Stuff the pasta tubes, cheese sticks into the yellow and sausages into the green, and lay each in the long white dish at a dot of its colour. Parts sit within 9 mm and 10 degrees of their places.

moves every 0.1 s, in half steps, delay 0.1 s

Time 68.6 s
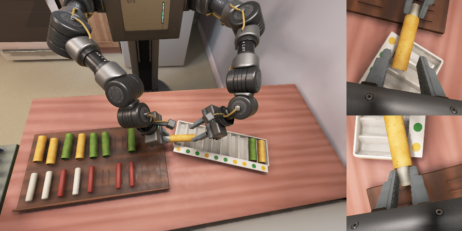C560 R513660316549587506511500401018e435588364 L535652318444582492485500599041e574585395

hold
hold
hold
R500500500
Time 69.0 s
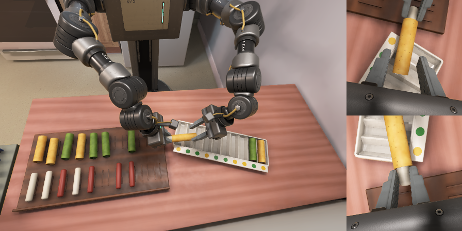C560 R514659316549587507514500401018e440589365 L535651318444582492485500599041e574585395

L497504500
L490510500
L478522499
L465534496500502500500
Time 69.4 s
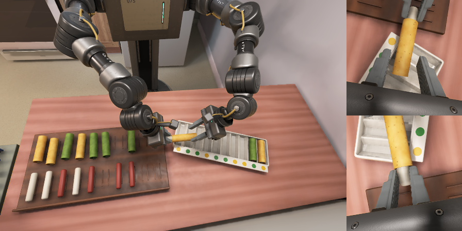C560 R514660316549587507514500401018e440589365 L534653318444582492485500599041e574585395

L464540495
L471532496
L481522498
hold
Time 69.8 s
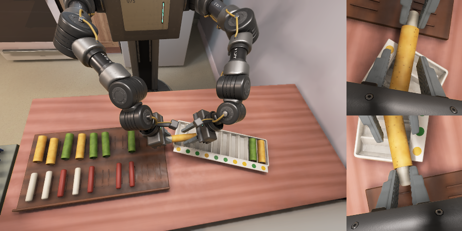C560 R514660315549587507514500401018e440589365 L528659317444582492486500599041e571590393

L497504500499500502483
hold
hold
hold
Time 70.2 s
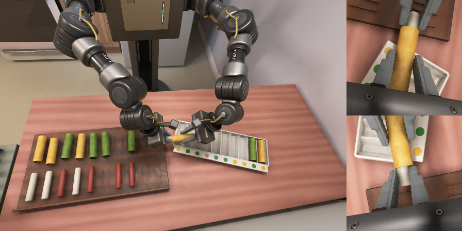C560 R514660315549587507514500401018e440589365 L527660317443582492486500599028e571591393

hold
hold
R500500500500498500513
hold
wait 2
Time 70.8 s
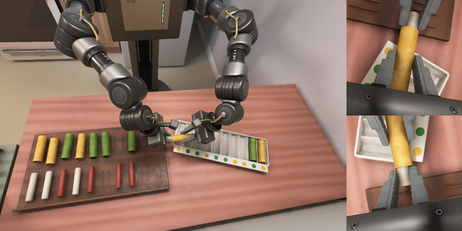C560 R514660315549587508515500401021e440589365 L527660317443582492486500599027e571591393

hold
hold
R493502500
R481508498
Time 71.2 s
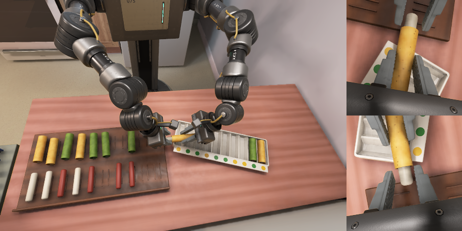C560 R514660315549587508515500401031e440589365 L527660317443582492486500599027e571591393

R466514495
R458518493
R460514487
R474508481
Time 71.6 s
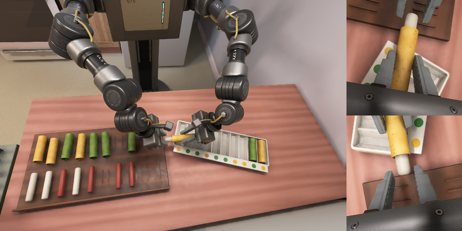C560 R509662314549587507515500401031e435590363 L527660317443582492486500599027e571591393

R494502475
R510500477 L502500501
R518500486
R526498495
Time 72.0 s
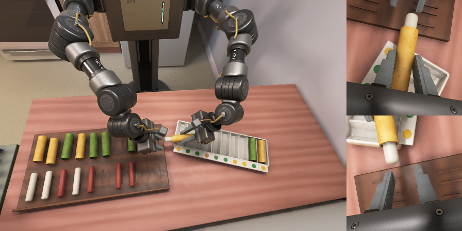C560 R506663310549587508515500401031e437592363 L527660317443582492486500599027e571591393

R529498502
R532498504
R532498507
R534498505
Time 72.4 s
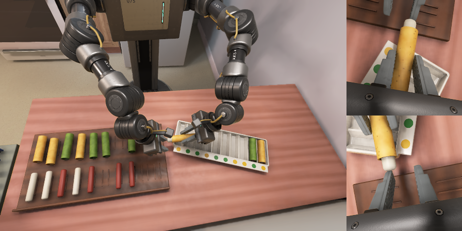C560 R512663310549587508515500401031e443594365 L527660317443582492486500599027e571591393

R518498503498502499500 L507500500
R488500499 L520498503500498500500
R450500487500514500500 L546496502500488500500
R418500476500534500500 L570492497500470500500
